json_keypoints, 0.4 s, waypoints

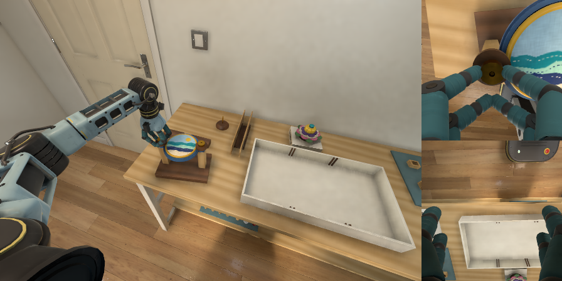R 308 -360 370, 0 0 -100, 0 100 0, 112, tips 19 -66 131, 19 66 131, -19 66 131, -19 -66 131. L 512 386 178, -1 0 -100, 12 -99 0, 19, tips 20 18 130, 19 -17 131, -19 -5 126, -19 5 126. Base. Head 20 46. Camera 129 28 680, 65 24 -72, 34 -94 0
{"right": {"points": [308.5, -359.9, 490.5, 308.2, -425.7, 370.4, 308.1, -294.0, 370.5], "thumb": [18.6, -65.8, 131.2], "index": [18.6, 65.7, 131.2], "middle": [-18.6, 65.7, 131.2], "ring": [-18.6, -65.7, 131.2]}, "left": {"points": [512.7, 386.0, 298.3, 514.1, 366.7, 178.2, 509.6, 405.6, 178.3], "thumb": [19.6, 17.8, 129.9], "index": [18.6, -17.5, 130.8], "middle": [-18.6, -4.8, 126.3], "ring": [-18.6, 5.4, 126.2]}, "base": [0.0, 0.0, 0.000], "head": [0.350, 0.798]}

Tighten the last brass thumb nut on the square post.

{"right": {"points": [308.2, -360.2, 490.4, 308.1, -425.8, 370.3, 308.0, -294.1, 370.5]}, "left": {"points": [512.0, 388.4, 298.6, 512.3, 376.0, 178.7, 512.4, 400.2, 178.6], "thumb": [19.0, -5.6, 119.2], "index": [18.6, 17.4, 110.8], "middle": [-18.6, 15.7, 113.4], "ring": [-18.6, -14.4, 112.9]}, "base": [-0.1, 0.1, 0.000], "head": [0.348, 0.799]}
